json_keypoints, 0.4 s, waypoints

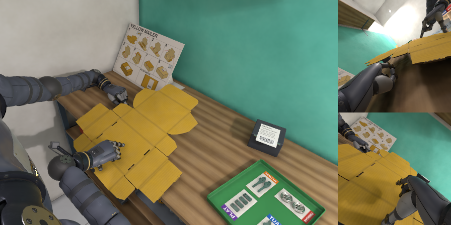R 367 134 833, 44 17 -88, 89 8 46, 71, tips 15 -12 123, 15 104 124, 6 44 75, -10 41 67, -22 39 59. L 566 392 810, 16 -53 -83, -24 79 -56, 0, tips 33 -78 94, 29 -110 122, 5 -40 64, -10 -38 59, -22 -38 54. Base. Camera 133 -424 1501, 53 59 -61, 77 -64 6
{"right": {"points": [313.8, 113.2, 938.5, 326.1, 130.4, 811.9, 407.0, 137.3, 853.6], "thumb": [15.1, -12.3, 123.0], "index": [15.5, 104.2, 124.3], "middle": [6.1, 43.9, 74.6], "ring": [-9.7, 40.5, 66.6], "little": [-21.6, 39.3, 59.4]}, "left": {"points": [547.5, 456.1, 910.0, 563.7, 399.8, 804.8, 568.6, 383.9, 815.9], "thumb": [32.5, -78.2, 94.5], "index": [28.9, -109.8, 121.6], "middle": [5.0, -39.7, 63.7], "ring": [-9.8, -37.8, 59.0], "little": [-22.3, -37.7, 54.1]}, "base": [0.0, 0.0, 0.000]}

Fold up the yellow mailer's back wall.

{"right": {"points": [314.3, 113.4, 938.0, 326.3, 130.6, 811.3, 407.6, 137.5, 853.1], "thumb": [14.9, -12.0, 123.1], "index": [15.4, 105.2, 124.1], "middle": [6.1, 43.9, 74.5], "ring": [-9.8, 40.6, 66.5], "little": [-21.4, 39.3, 59.3]}, "left": {"points": [559.4, 404.9, 901.4, 574.9, 344.4, 798.5, 578.8, 328.7, 810.2], "thumb": [32.7, -78.1, 94.1], "index": [28.6, -109.2, 121.6], "middle": [5.0, -39.7, 63.6], "ring": [-10.2, -38.1, 59.1], "little": [-22.2, -37.8, 54.1]}}
